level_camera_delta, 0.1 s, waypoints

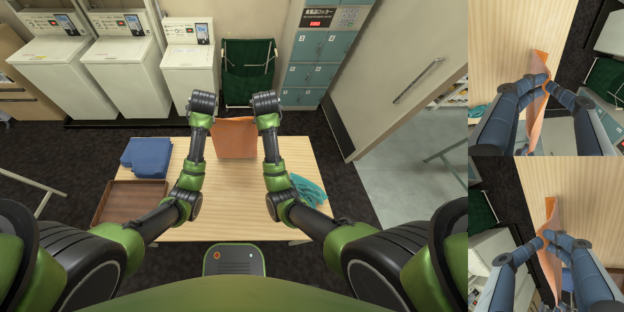R 107 565 553, 0 97 25, -10 25 -96, 0, tips 0 -11 144, 12 4 146, -12 5 147. L -108 564 556, 0 97 26, -14 -25 96, 0, tips 0 6 144, 12 -6 146, -12 -7 146. Base. Head 0 57. Camera 1781, 0 85 53, 100 0 0

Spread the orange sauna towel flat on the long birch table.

R500532468497500500500t500520490i500484492m500483491 L500533468497499500501t500481489i500515493m500516493 B500500500 E501500
